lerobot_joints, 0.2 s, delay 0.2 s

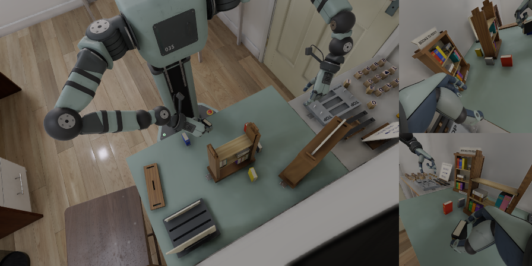R joints 90 46 43 133 -8 28 -50, 334 -19 103, -25 61 -75, 94 34 -3, 24, tips 13 13 105, 12 62 105, 5 38 53, -9 36 47. L joints 108 80 58 94 43 -29 -98, 442 365 143, -18 -25 -95, -81 58 0, 38, tips 13 -5 104, 13 -73 105, 5 -36 62, -8 -34 56. Torso joints 766. Base. Camera 747 -186 891, -44 14 -89, 46 88 -9
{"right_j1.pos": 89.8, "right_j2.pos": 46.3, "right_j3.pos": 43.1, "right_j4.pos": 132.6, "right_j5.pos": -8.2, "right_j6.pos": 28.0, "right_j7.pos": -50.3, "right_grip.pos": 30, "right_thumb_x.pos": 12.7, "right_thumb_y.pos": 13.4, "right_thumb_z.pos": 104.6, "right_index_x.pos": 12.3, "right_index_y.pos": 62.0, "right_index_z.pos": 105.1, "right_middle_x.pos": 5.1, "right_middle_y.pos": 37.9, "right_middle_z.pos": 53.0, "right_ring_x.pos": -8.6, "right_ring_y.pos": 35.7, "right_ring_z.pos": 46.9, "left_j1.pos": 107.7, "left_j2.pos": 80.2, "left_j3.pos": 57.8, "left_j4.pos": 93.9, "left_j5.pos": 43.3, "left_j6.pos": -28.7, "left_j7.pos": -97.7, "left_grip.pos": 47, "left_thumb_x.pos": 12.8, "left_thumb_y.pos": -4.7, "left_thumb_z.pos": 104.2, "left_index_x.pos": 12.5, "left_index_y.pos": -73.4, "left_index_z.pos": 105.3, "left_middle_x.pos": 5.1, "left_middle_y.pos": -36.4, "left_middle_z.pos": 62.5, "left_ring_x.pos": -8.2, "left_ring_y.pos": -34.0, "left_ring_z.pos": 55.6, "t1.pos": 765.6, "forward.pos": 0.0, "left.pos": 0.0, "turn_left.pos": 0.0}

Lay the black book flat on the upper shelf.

{"right_j1.pos": 124.7, "right_j2.pos": 21.3, "right_j3.pos": 50.8, "right_j4.pos": 132.6, "right_j5.pos": 36.6, "right_j6.pos": 25.5, "right_j7.pos": 6.0, "right_grip.pos": 11, "right_thumb_x.pos": 13.6, "right_thumb_y.pos": 27.4, "right_thumb_z.pos": 102.5, "right_index_x.pos": 14.0, "right_index_y.pos": 48.6, "right_index_z.pos": 102.4, "right_middle_x.pos": 5.1, "right_middle_y.pos": 38.0, "right_middle_z.pos": 53.0, "right_ring_x.pos": -8.5, "right_ring_y.pos": 34.9, "right_ring_z.pos": 47.4, "left_j1.pos": 107.9, "left_j2.pos": 80.4, "left_j3.pos": 57.8, "left_j4.pos": 94.1, "left_j5.pos": 43.4, "left_j6.pos": -28.6, "left_j7.pos": -97.8, "left_grip.pos": 47, "left_thumb_x.pos": 12.7, "left_thumb_y.pos": -4.1, "left_thumb_z.pos": 104.2, "left_index_x.pos": 12.6, "left_index_y.pos": -73.6, "left_index_z.pos": 105.3, "left_middle_x.pos": 5.1, "left_middle_y.pos": -36.9, "left_middle_z.pos": 61.8, "left_ring_x.pos": -8.2, "left_ring_y.pos": -34.0, "left_ring_z.pos": 55.7, "t1.pos": 765.5, "forward.pos": 0.0, "left.pos": 0.2, "turn_left.pos": 0.0}
